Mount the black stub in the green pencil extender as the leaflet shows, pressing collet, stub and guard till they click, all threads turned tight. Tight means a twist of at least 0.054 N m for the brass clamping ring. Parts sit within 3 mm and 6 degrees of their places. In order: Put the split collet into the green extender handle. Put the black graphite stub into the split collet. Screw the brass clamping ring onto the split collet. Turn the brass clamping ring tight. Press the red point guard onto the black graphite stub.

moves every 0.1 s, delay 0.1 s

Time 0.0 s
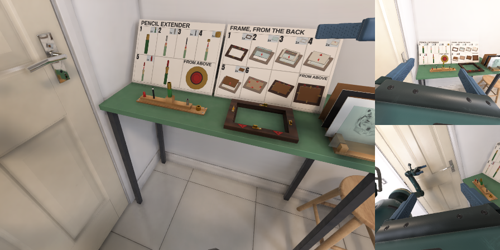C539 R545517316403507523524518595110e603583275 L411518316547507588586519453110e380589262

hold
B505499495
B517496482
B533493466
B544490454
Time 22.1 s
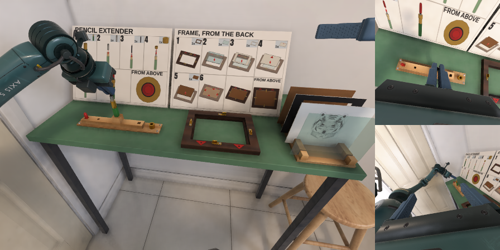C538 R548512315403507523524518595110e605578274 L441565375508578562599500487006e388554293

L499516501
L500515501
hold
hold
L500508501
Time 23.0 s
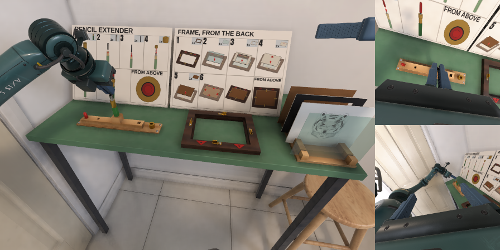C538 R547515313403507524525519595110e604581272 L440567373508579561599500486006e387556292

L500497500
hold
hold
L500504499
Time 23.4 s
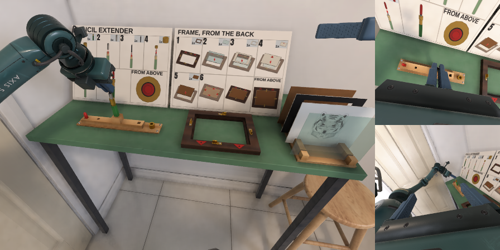C538 R548512315403507523524518595110e605578274 L441563375508579561599500487006e388553293

L500508499500500500517
L500506500
L500502500
hold
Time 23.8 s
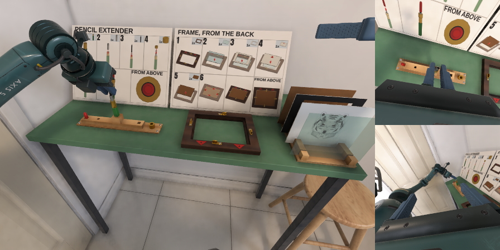C538 R548512315403507523524518595110e605578274 L441565374508579561599500487019e388554293

L500499500500500500508
L500490500498499500500
L501481499497496499500
L506477499494492498500
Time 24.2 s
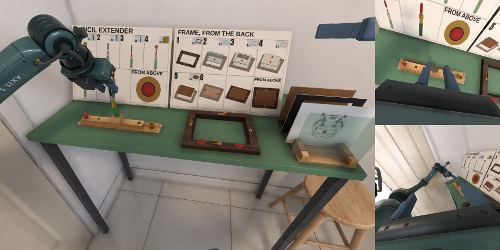C538 R548512315403507523524518595110e606578274 L441562374507580560599500489031e389553294

L511480498490489497500
L518493497489487497500
L523507496489486497500
L524516497489487497500e520496514
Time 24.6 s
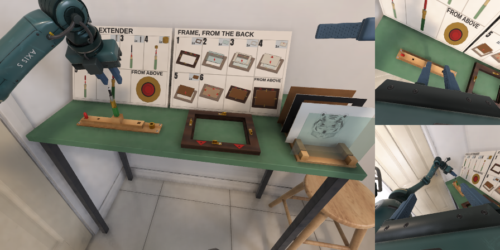C538 R548512315403507523524518595110e605578274 L447557373501587549600495507031e397549302

L522519497489487497500e518493512
L520522497489487497500e515495509
L520523496489487497500e516496509
L519524496489487497500e515496508
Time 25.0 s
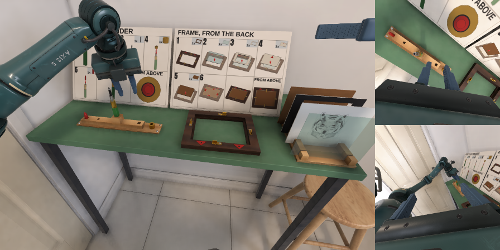C538 R548512315403507523524518595110e605578274 L456566372497594533596493527031e406547308

L518524497489487497500e516497508
L517524497490486497500e517502508
L517525496490486497500e517506507
L516525496489487496500
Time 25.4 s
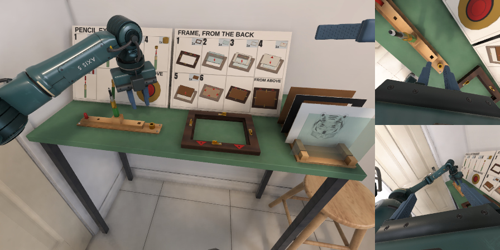C538 R548513315403507523524518595110e605578274 L464576370496598517588495548031e413546311

L514524497490488496500
L511520497492491498500
L507514498494494499500
L503507499497496499500
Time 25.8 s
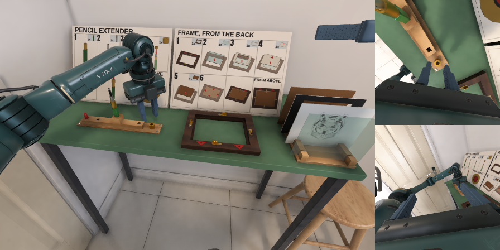C538 R548513315403507523524518595110e605578274 L469586369498600503579499562031e420550314

L501503500499498499500
L500501500
L500501500
hold
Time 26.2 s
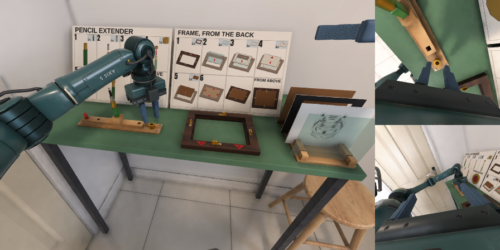C538 R548513315403507523524518595110e605578274 L470587369500600501577500564031e421551314

hold
L500500500
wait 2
L500509499
L500517499
L500519500499500501500
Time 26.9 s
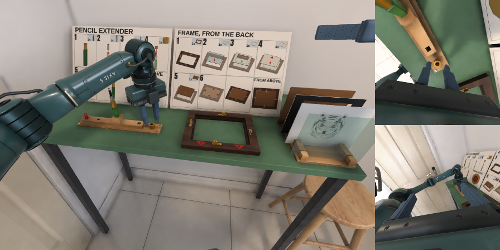C538 R548513315403507523524518595110e605578274 L470590369499600501577500564031e421552314

L500515500
L500509500500500500500
hold
L500500500
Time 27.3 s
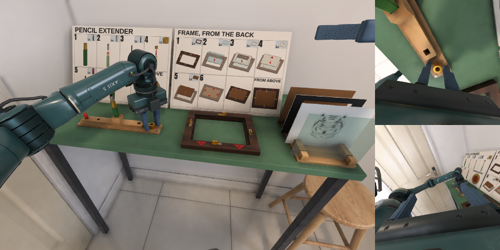C538 R548513315403507523524518595110e605578274 L470595369499600501577500564031e421554313

L500500500500500500469
hold
hold
hold
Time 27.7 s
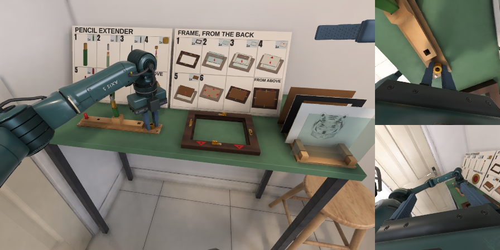C538 R548513315403507523524518595110e605578274 L470595369499600501577500564019e421554313

hold
hold
L500488500
L500477500500499500500
L498473500500494500500e499483502
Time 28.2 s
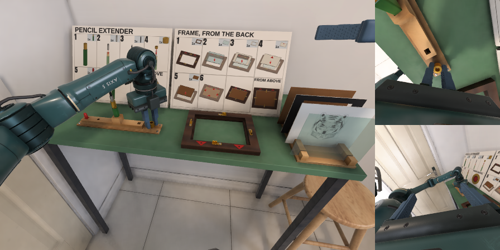C538 R548513315403507523524519595110e605578274 L470592369499600501577500564019e421554313

L495476501500488500500e497482501
L491476502500484500500e495480500
L490475502500482500500e494478500
L488475502500482500500e495478499
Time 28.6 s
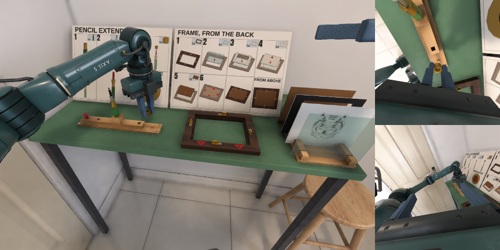C538 R548513315403507523524518595110e605578274 L467581369499600501563500577019e420546314

L487476502500483500500e494477498
L487476503500483500500e494478496
L486477503500482500500e497480498
L484478503499482500500e497484497
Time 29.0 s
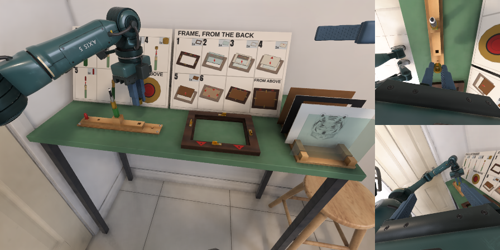C538 R548513315403507523524518595110e605579274 L461571370499600501540499592019e417536313

L483479504500483500500e497484497
L481481504500483501500e496484495
L480482504500482501500e495487494
L478485504500483500500
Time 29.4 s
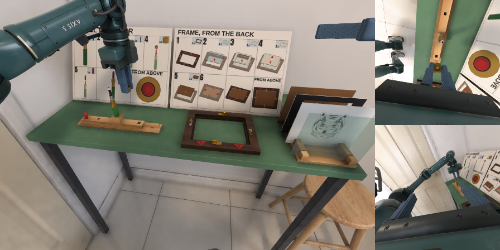C538 R548512315403507523524518595110e605578274 L453561372499600501514500599019e415529311

L478489504500484500500
L481494504500487500500
L487496503500491501500
L493498501500495501500
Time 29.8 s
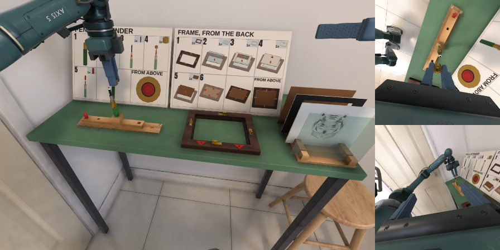C538 R548512315403507523524518595110e606578274 L445557374499600500492499600019e413526310

L497500500500498500500
hold
hold
hold
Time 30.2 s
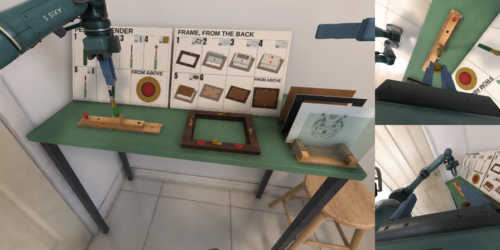C538 R548512315403507523524518595110e606578274 L443557374498600500489499599019e413526309

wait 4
L496500500500499500500
L493501500
L492502499
L493504499
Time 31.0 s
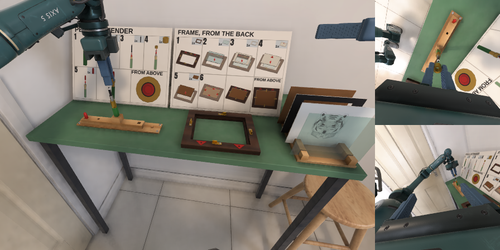C538 R548512315403507523524518595110e605578274 L441557374499600500488499599019e412526309

L496507500
L498510500
L499511500
L500512500
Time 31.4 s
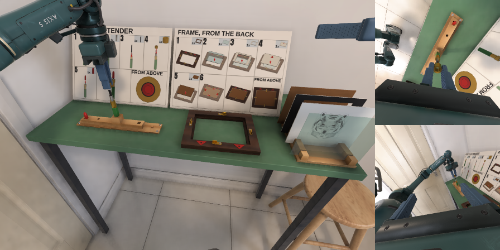C538 R548512315403507523524518595110e605578274 L440561374498600500488500599019e410527308

L500511500
L500509500
L500507500
L500506500
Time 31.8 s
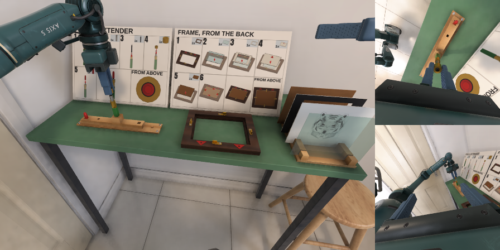C538 R548512315403507523524518595110e605578274 L440565374499600500488500599019e409530308

L500505500
L500505500
L500504500
L500504500
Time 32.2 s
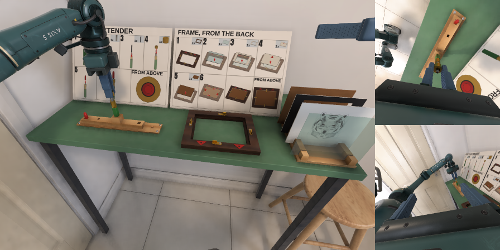C538 R548512315403507523524518595110e605578274 L440567374499600500488500599019e408531308

hold
hold
hold
L500504500
L500507500
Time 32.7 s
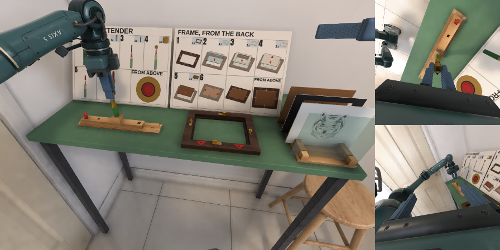C538 R548512315403507523524518595110e605578274 L440568374499600500488500599019e408531308

L500507500
L500504500500504500500
L500502500501522500500
L499502500500541500500
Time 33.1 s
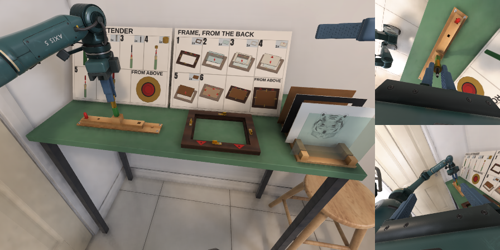C538 R548512315403507523524518595110e605578274 L440570374499600500490500600019e407532308

L499502501500550500500
L500502501500552500500
L500502501501553500500
L500502501501553500500
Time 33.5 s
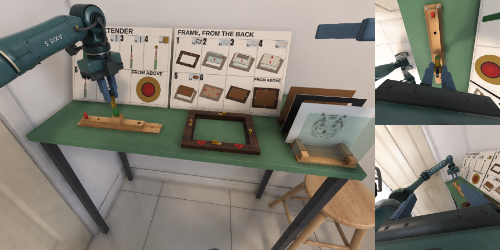C538 R548512315403507523524518595110e605578274 L440571374499600500555501583019e407533308

L500502501501553500500
L501502501500553500500
L501502501500553499500
L501502501500553499500
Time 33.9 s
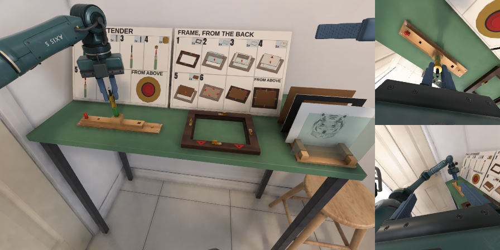C538 R548512315403507523524518595110e605578274 L440571374498600500598502519019e407533308

L501502501501553499500
L501502501501553499500
L501502500500553499500
L501502500500553499500
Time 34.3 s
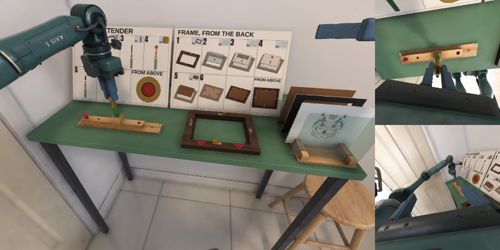C538 R548512315403507523524518595110e605578274 L440571374498600501582502443019e407533308

L502502500500553499500
L502502500500553499500
L502502500500553499500e499498499
L501502500500553499500
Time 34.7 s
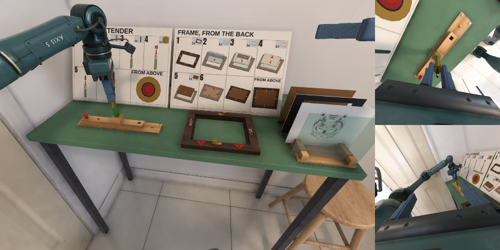C538 R548512315403507523524518595110e606578274 L440571374498600501518501402019e407533308

L501502500500553499500
L501502500500553499500
L501502500500553499500
L501502499500553500500
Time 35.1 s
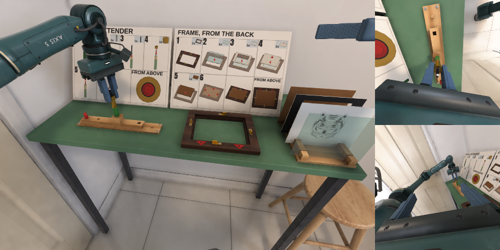C538 R548512315403507523524518595110e605578274 L440571374499600501443500418019e407533308

L501502499500553500500
L501502500499553499500
L500502500499553499500
L501502499500549500500
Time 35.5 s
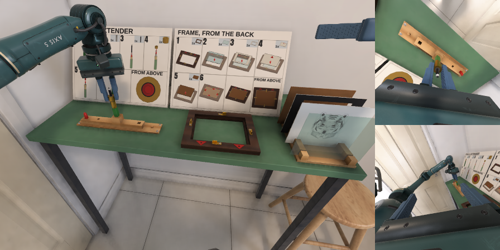C538 R548512315403507523524518595110e605578274 L440571374499600501401499483019e407533308

L501502499500531500500
hold
hold
hold
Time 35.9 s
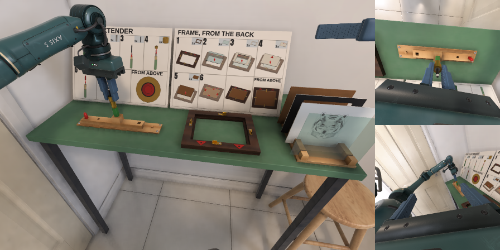C538 R548512315403507523524518595110e605578274 L440571374499600501405498530019e407533308

L500502500499500500510
L500502500499500500508
hold
hold
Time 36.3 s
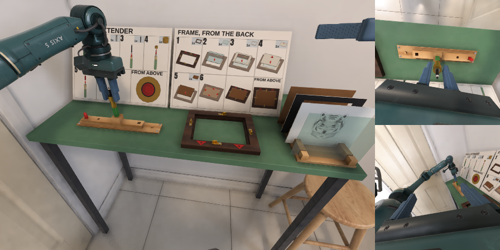C538 R548512315403507523524518595110e605578274 L440571374498600500405498530027e407533308

L501499500500488500500
L501499500500466500500
L500499501500450500500
L500499501500445500500
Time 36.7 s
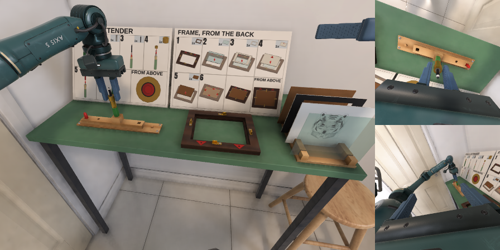C538 R548512315403507523524518595110e605578274 L440571374499600500400499497027e407533308

L500500500500445500500
L500500500500445500500e499497499
L500500500500445500500
L500500500500445500500
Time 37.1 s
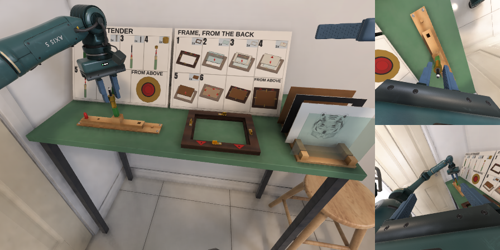C538 R548512315403507523524518595110e605578274 L440571374499600501435500424027e407533308

L500500500500445500500
L500500500500445500500
L500500499500445500500
L500500500499445500500
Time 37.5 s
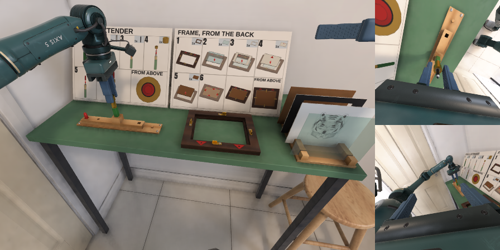C538 R548512315403507523524518595110e605578274 L440571374499600501513501401027e407533308

L500500500499445500500
L500500500500445500500
L500500500500445501500
L500500500500445501500
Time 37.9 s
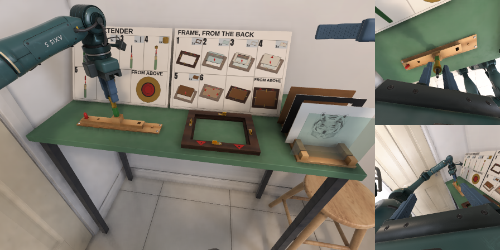C538 R548512315403507523524518595110e605578274 L440571374499600501582501443027e407533308

L500500500500445500500
L500500500500445500500
L500500500500445500500e500497500
L500500500500445500500
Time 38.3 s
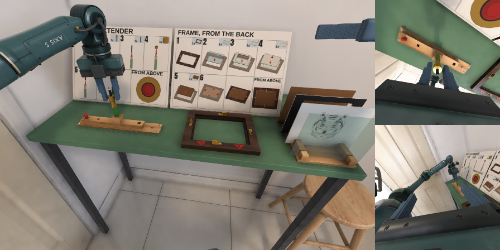C538 R548512315403507523524518595110e606578274 L440571374499600501597501522027e407533308

L500500500500445500500
L500500500499444500500
L500500500499445500500
L500500500500445500500
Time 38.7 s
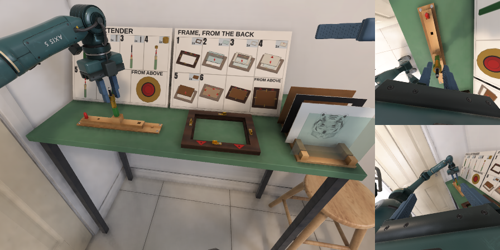C538 R548512315403507523524518595110e605578274 L440571374499600500549500587027e407533308

L500500500500445501500
L500500500499445501500
L500500500500445500500
L500500500500445500500
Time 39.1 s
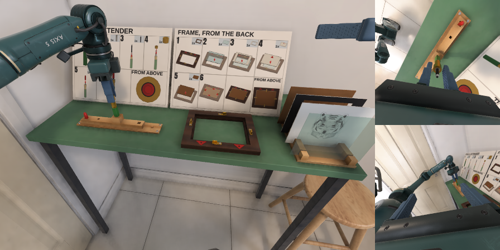C538 R548512315403507523524518595110e605578274 L440571374498600500468499595027e407533308

L500500500500457500500
L501500500500479500500
hold
hold
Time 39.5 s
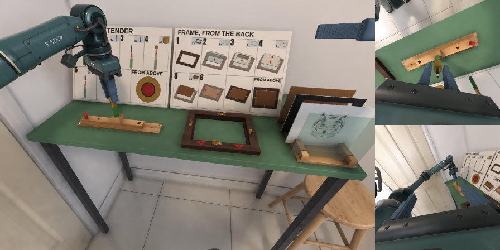C538 R548512315403507523524518595110e605578274 L440571374499600501427498568027e407533308

L500500500500500500473
hold
hold
hold
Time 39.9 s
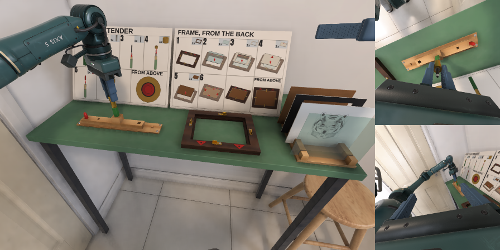C538 R548512315403507523524518595110e605578274 L440571374499600501427498568018e407533308

hold
hold
L500500500500513500500
L500500500500535500500
L500500500500550500500
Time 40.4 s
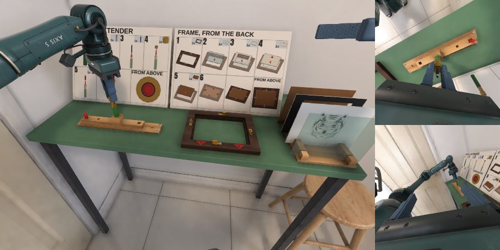C538 R548512315403507523524518595110e605578274 L440571374499600501438498578018e407533308

L500500500500554500500
L500500500500555500500
L500500500500555500500e499496498
L500500500500555499500
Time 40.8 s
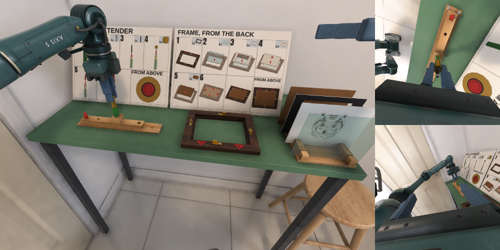C538 R548512315403507523524518595110e605578274 L440571374499600501515500599018e407533308

L500500500500555499500
L500500500501555500500
L500500500501555500500
L500500501500555499500
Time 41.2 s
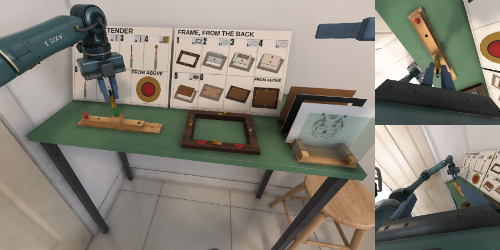C538 R548512315403507523524518595110e606578274 L440571373498600501583501556018e407532308

L500500501500555499500
L501500500501556500500
L501500500501555499500
L500500501500555499500
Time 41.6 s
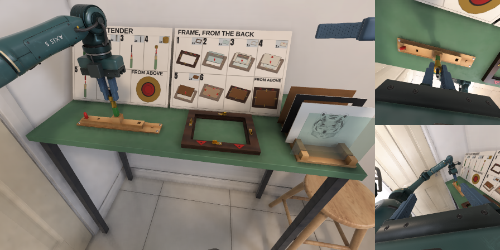C538 R548512315403507523524518595110e606578274 L440571373498600501597502476018e407533308

L501500501500556499500
L501500500501555499500
L501500500501555499500
L501500500500555499500
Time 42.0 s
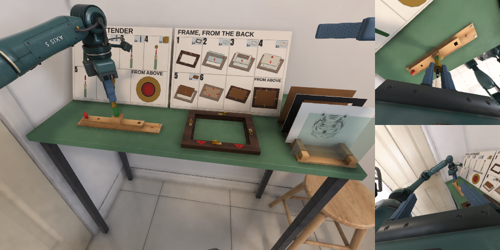C538 R548512315403507523524518595110e606578274 L440571374498600501548502412018e407533308

L501500500500555499500
L501500500500556499500
L501500500500556499500
L501500500500555499500
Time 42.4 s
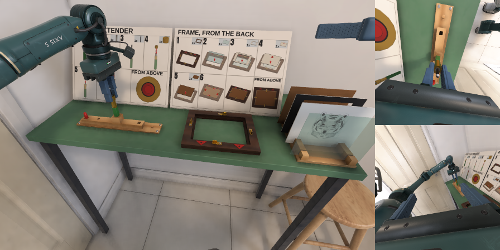C538 R548512315403507523524518595110e606578274 L440571374498600501466500406018e407533308

L501500500500555499500
L501500499500555500500
L501500499500555500500
L500500500499555499500e500497499
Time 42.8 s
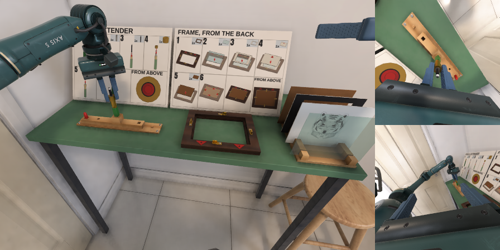C538 R548512315403507523524518595110e606578274 L440571374498600502408499461018e407534308

L500500500499555499500
L500500499500543500500
L500500499500521500500
L500500500
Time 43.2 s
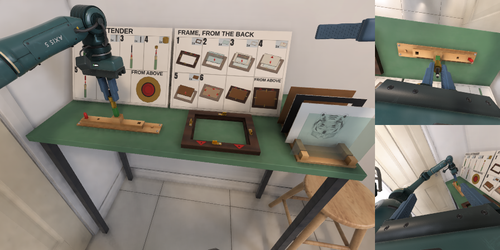C538 R548512315403507523524518595110e606578274 L440571374498600501404498529018e407533308

hold
hold
L500500500500500500510
hold
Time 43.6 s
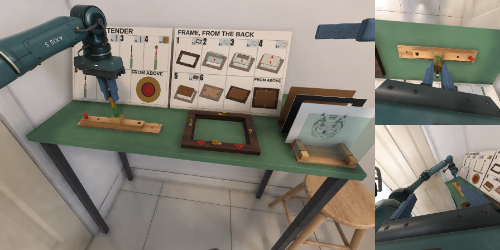C538 R548512315403507523524518595110e605578274 L440571374499600501405499530018e407533308

hold
hold
L500500500500487500500
L500500500500465500500
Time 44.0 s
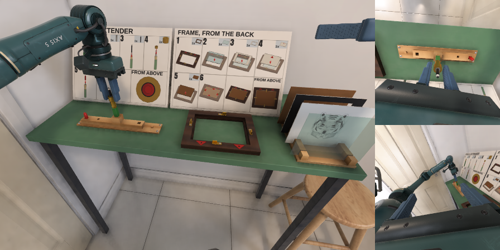C538 R548512315403507523524518595110e605578274 L440571374499600501404499528028e407533308

L500500500500450500500
L500500500499445500500
L500500500499445500500
L500500500500446500500
